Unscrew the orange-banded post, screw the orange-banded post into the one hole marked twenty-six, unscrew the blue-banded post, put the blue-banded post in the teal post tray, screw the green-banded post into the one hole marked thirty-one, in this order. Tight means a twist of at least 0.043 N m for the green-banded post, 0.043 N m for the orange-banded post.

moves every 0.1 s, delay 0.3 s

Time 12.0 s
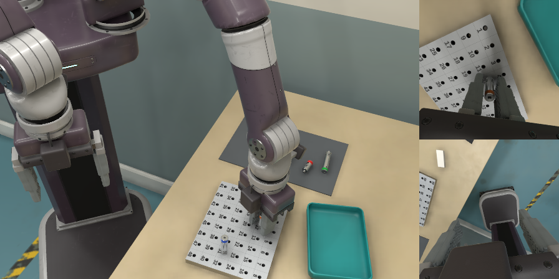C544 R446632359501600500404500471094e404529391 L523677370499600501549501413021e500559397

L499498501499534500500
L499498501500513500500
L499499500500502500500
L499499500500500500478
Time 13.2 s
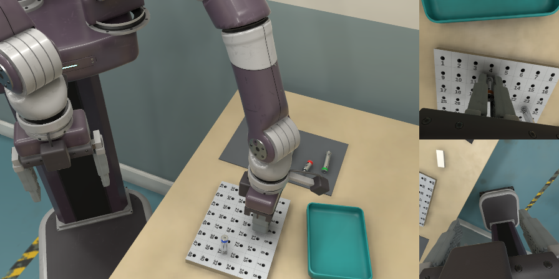C544 R446632359501600500404500471094e404529391 L523677370499600501465500406012e500559397

L499498501500443500500
L499498501501443500500
L499498501501443500500
L499498501500443500500
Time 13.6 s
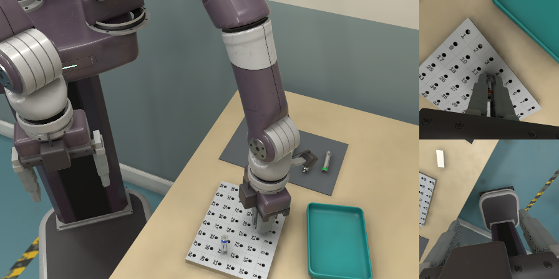C544 R446632359501600500404500471094e404529391 L523677370499600500541501409012e500559397

L499498501501443500500
L498498501501443500500
L498498501500442500500
L498498501500442500500
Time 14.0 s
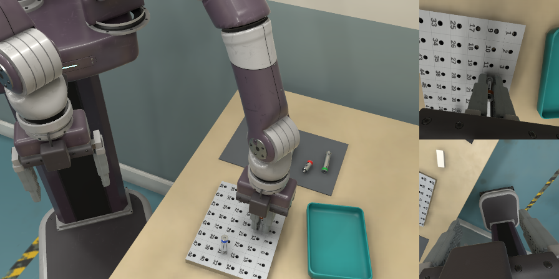C544 R446632359501600500404500471094e404529391 L523677370499600500595501469012e500559397

L498498502501443500500
L498498502500443500500
L498498501500443500500
L498498501500443500500
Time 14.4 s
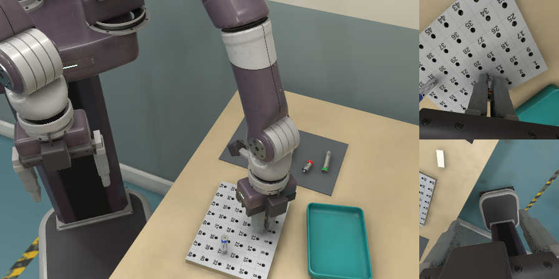C544 R446632359501600500404500471094e404529391 L523677370500600500587500549012e500559397

L498498501500443500500
L498498501500443500500
L498498501500443500500
L498498501500443500500
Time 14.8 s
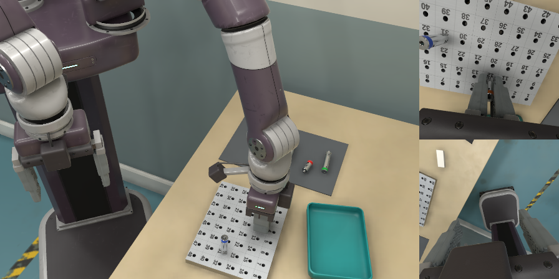C544 R446632359501600500404500471094e404529391 L523677370500600500523500597012e500559397

L498498501500443500500
L498498501500443500500
L498498501500442500500
L498498500500442500500
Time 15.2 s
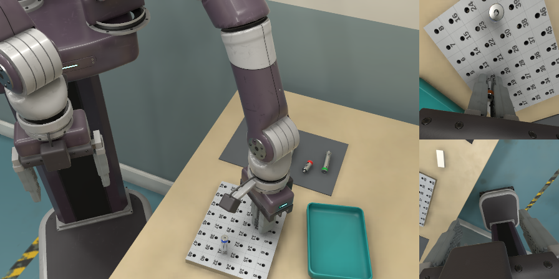C544 R446632359501600500404500471094e404529391 L523677370500600501444499583012e500559397

L498498500500443500500
L498498500500447500500
L498498500500466500500
L498498500500487500500
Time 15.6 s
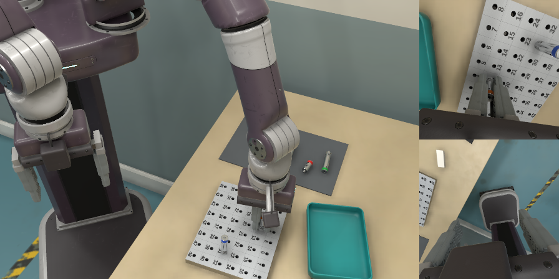C544 R446632359501600500404500471094e404529391 L523677370500600501401499514012e500559397

L498498500500498500500
hold
L498498500500500500510
L498498500500501500509
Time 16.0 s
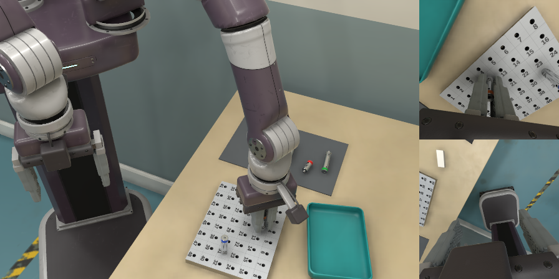C544 R446632359501600500404500471094e404529391 L523677370500600501404500473012e500559397

hold
L499499501
L500499501500504500500
L499499501500523500500
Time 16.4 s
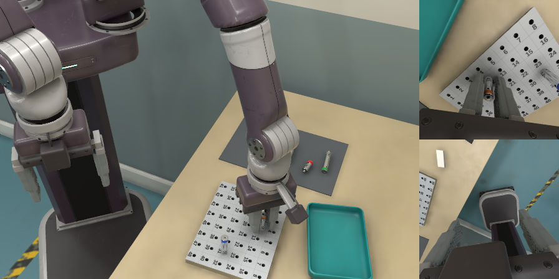C544 R446632359501600500404501471094e404529391 L523676370500600501404500473021e500559397

L499499501500544500500
Re500502499 L499499501500555500500e503499497
L499499500500557500500
L499499500500557500500
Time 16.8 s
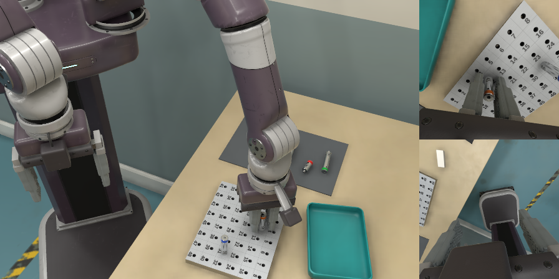C544 R446632359501600500404500471094e404529391 L523676370499600501400500495021e500559397

L499499501500557500500
L499498501500557501500
L499498501500557501500
L499499500499557500500
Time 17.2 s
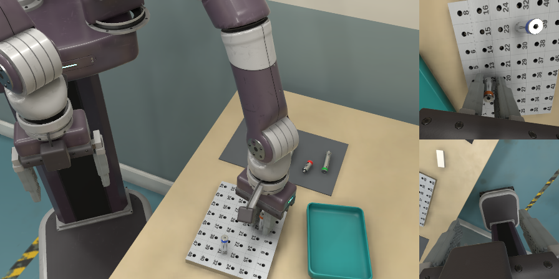C544 R446632359501600500404500471094e404529391 L523677370500600501428499570021e500559397

L499499500499557500500
L499499501500557500500
L499499501500557500500
L499499501500557500500
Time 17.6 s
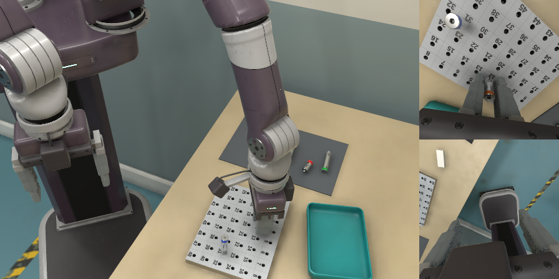C544 R446632359501600500404500471094e404529391 L523677370500600500503500600021e500558397

L499499501500558500500
L499499500500558500500
L499499500500557500500
L499499501500557500500
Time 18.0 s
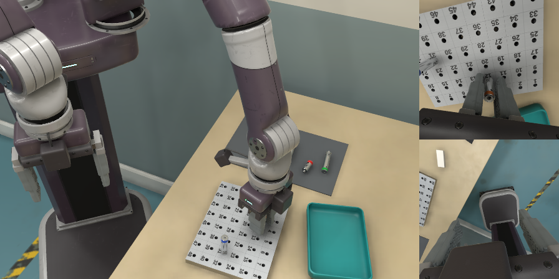C544 R446632359501600500404500471094e404529391 L523677370499600500576500565021e500559397

L499499501500557499500
L499499501500557499500
L498499500500557500500
L499498500500557500500
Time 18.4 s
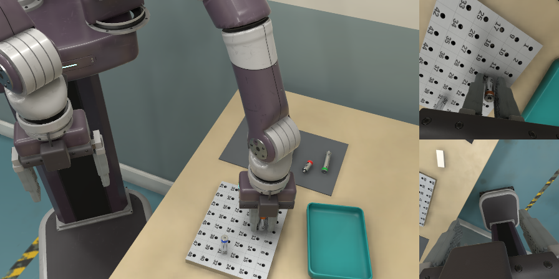C544 R446632359501600500404500471094e404529391 L523677370499600501599501488021e500559397

L499498501500557500500
L499499501500557500500
L499499501500557500500
L499499500499557500500
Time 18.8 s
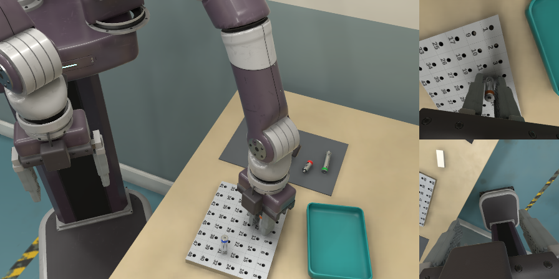C544 R446632359501600500404500471094e404529391 L523677370499600501558501419021e500559397

L499499500499554500500
L499499501500535500500
hold
hold
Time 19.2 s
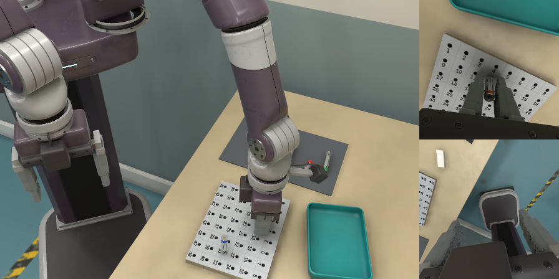C544 R446632359501600500404500471094e404529391 L523677370499600501480500402021e500559397

L499499500500500500479
hold
hold
hold
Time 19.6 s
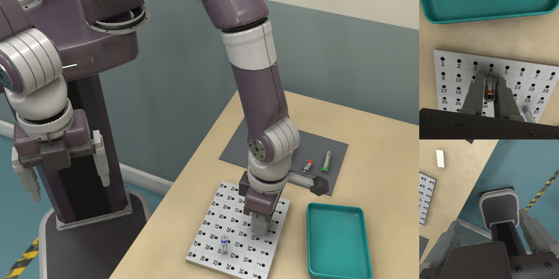C544 R446632359501600500404500471094e404529391 L523677370499600501460501408021e500559397

L499498501500496500500
L499498501500476500500
L499498501500456499500
L499498501500445499500
L499498501500443500500
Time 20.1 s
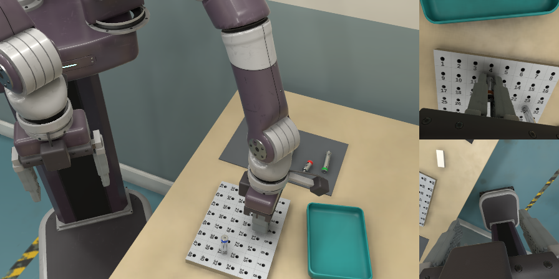C544 R446632359501600500404500471094e404529391 L523677370499600501461500408012e500559397

L499498501500443500500
L499498501500443499500
L499498501501443500500
L499498501501443500500
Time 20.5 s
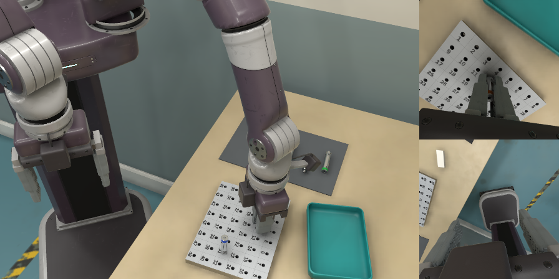C544 R446632359501600500404500471094e404529391 L523677370499600500532501405012e500559397

L499498501500443500500
L499498501500443500500
L498498502501442500500
L498498502501443500500
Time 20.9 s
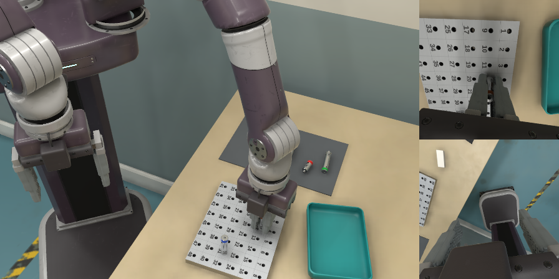C544 R446632359501600500404500471094e404529391 L523677370499600500591501459012e500559397

L498498502501443500500
L498498502500443500500
L498498502500443500500
L498498501501443500500
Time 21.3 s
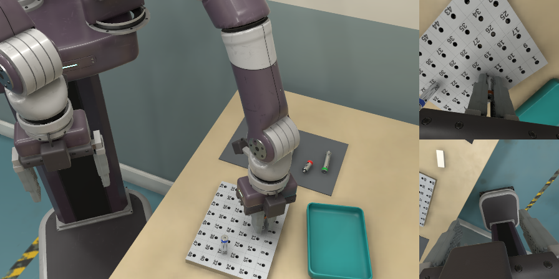C544 R446632359501600500404500471094e404529391 L523677370500600500592500540012e500559397

L498498501500442500500
L498498501500443500500
L498498501500443501500
L498498501500443500500
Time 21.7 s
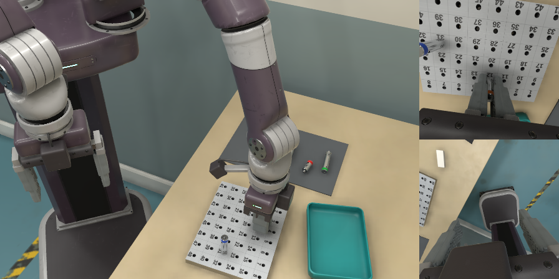C544 R446632359501600500404500471094e404529391 L524677370500600501533499594012e500559397

L498498501500443500500
L498498501500443500500
L498498500500443500500
L498498500500442500500
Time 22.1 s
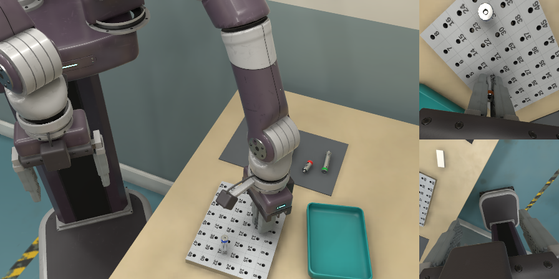C544 R446632359501600500404500471094e404529391 L523677370500600501452499588012e500559397

L498498500500442500500
L498498500500447500500
L498498500500466500500
hold
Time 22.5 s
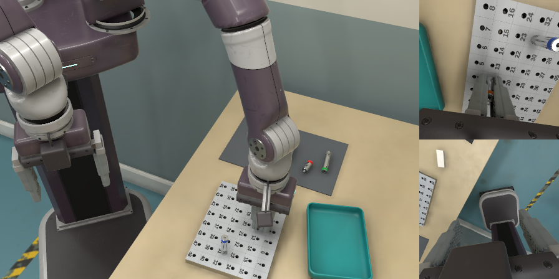C544 R446632359501600500404500471094e404529391 L523677370499600501403499524012e500559397

L498498500500498500500
hold
hold
L498498500500500500510
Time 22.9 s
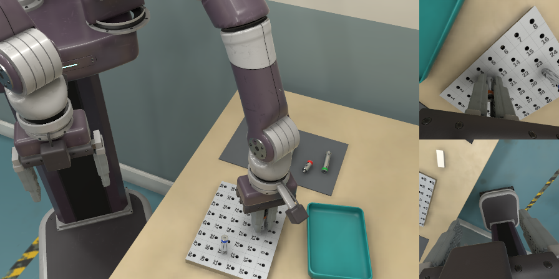C544 R446632359501600500404500471094e404529391 L523677370499600501404500473012e500559397

L499498500500500500509
L499498500500501500500
L499499501
L499499501500504500500
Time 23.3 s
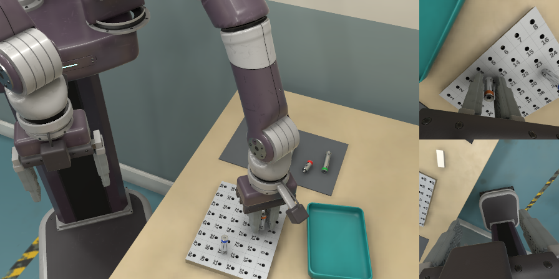C544 R446632359501600500404500471094e404529391 L523676370499600501404500473021e500559397

L499499501500523500500
L499499501500544500500
L499499501500555500500
L499499500499557500500
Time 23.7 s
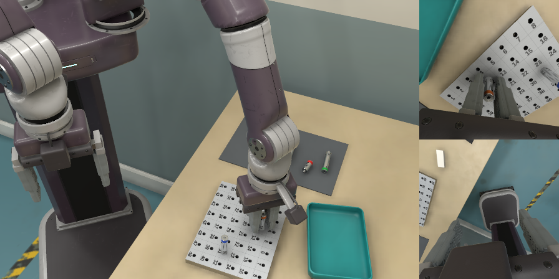C544 R446632359501600500404500471094e404529391 L523676370499600501402500478021e500559397

L499499500499557500500
L499499501500557500500
L499498501500557500500
L499498500500558500500
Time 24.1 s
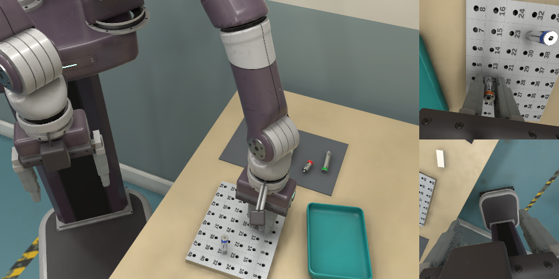C544 R446632359501600500404501471094e404529391 L523677370499600500416499554021e500559397

L499499500500558500500
L499499501500557500500
L499499501500557500500
L499499501500557500500
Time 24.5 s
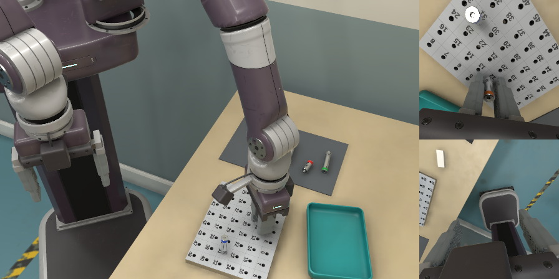C544 R446632359501600500404500471094e404529391 L523676370500600500483499599021e500559398

L499499500500557500500
L499499500500557500500
L499499501500557500500
L499499501500557500500
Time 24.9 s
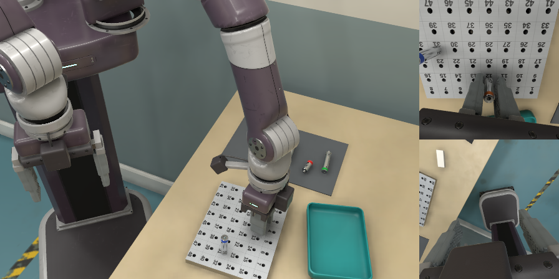C544 R446632359501600500404500471094e404529391 L523677370499600500561500579021e500559398

L499499501500557500500
L499499501500557500500
L498499501500557500500
L499498500500557500500
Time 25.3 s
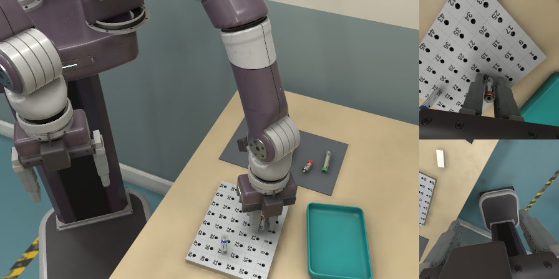C544 R446632359501600500404500471094e404529391 L523677370499600501600501509021e500559398

L499498500500558500500
L499499501499557500500
L498500501499557500500
L499499501500557499500
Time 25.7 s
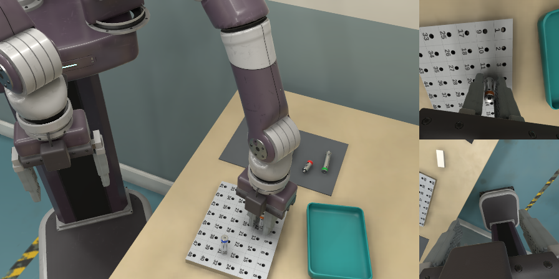C544 R446632359501600500404500471094e404529391 L523677370499600501574501432021e500559398

L499498501500557499500
L499498500500554500500
L499499500500535500500
hold
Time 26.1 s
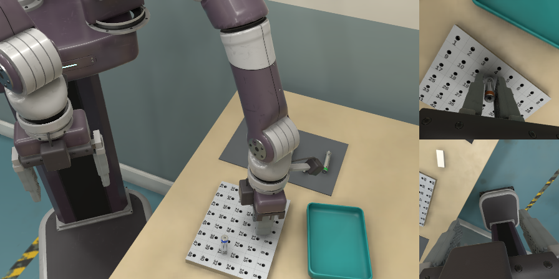C544 R446632359501600500404500471094e404529391 L523677370500600501500501400021e500560398

hold
L499499501500500500479
hold
hold
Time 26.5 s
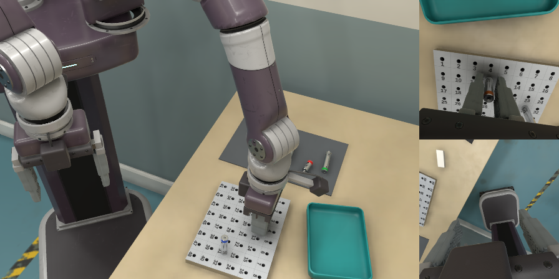C544 R446632359501600500404500471094e404529391 L523677370500600501460501409021e500560397

hold
L499498501500496500500
L499498501500476500500
L499498501500455500500
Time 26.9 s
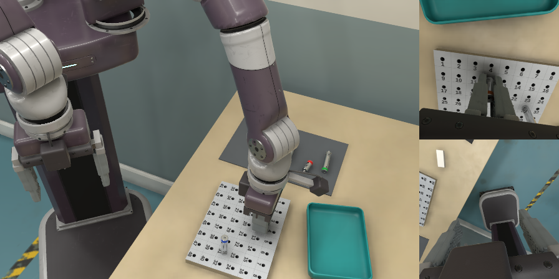C544 R446632359501600500404500471094e404529391 L523677370499600501460501409012e500560398

L499498501500445500500
L499498501500444499500
L499498501500443499500
L499498501500443500500
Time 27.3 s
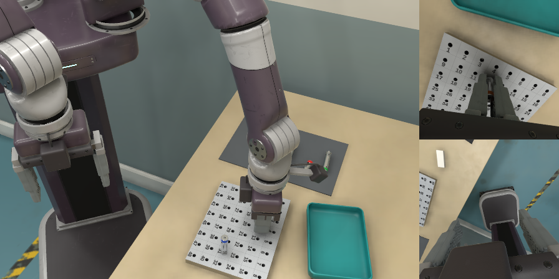C544 R446632358501600500404501471094e404529391 L523677370499600501501501400012e500559398

L499498501500443500500
L499498501500443500500
L499498501500442500500
L499498502501443500500
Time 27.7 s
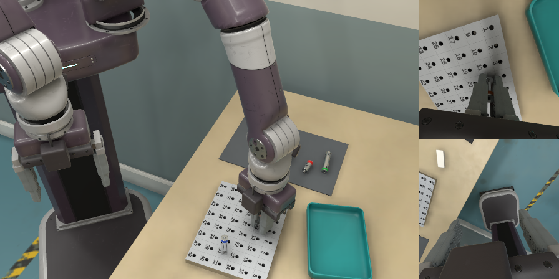C544 R446632359501600500404500471094e404529391 L523677370499600500574501433012e500559398

L498498502501443500500
L498498502500443500500
L498498502500443500500
L498498502501443500500
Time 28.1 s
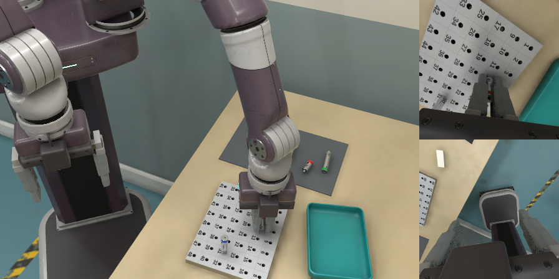C544 R446632359501600500404500471094e404529391 L523677370499600500600501509012e500559398

L498498502500443500500
L498498501500442500500
L498498501500442500500
L498498501500443500500
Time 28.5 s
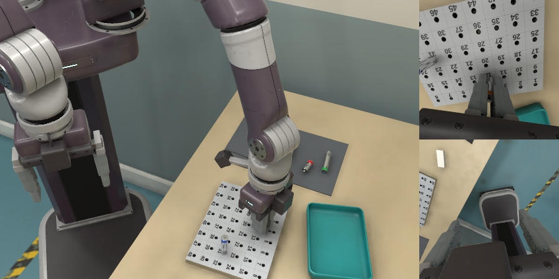C544 R446632359501600500404500471094e404529391 L523677370500600500560500580012e500559398

L498498501500443500500
L498498501500443500500
L498498501500443500500
L498498501500443500500
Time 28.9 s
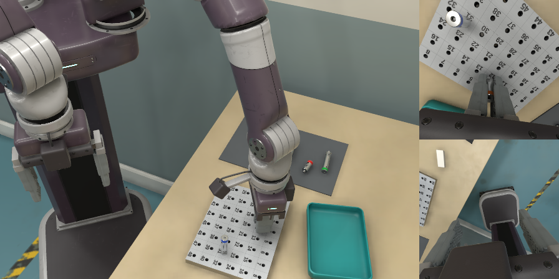C544 R446632359501600500404500471094e404529391 L524677370500600501481499598012e499559398

L498498500500443500500
L498498500500443500500
L498498500500443500500
L498498500500447500500
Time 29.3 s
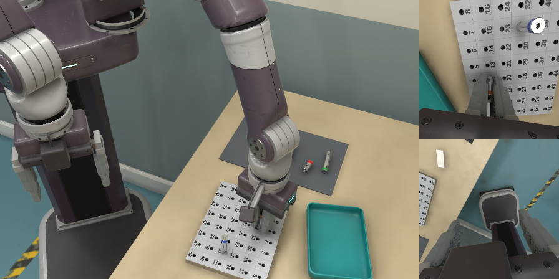C544 R446632359501600500404500471094e404529391 L523677370500600501415499552012e499559398

L498498500500466500500
L498498500500487500500
hold
L498498500500500500500
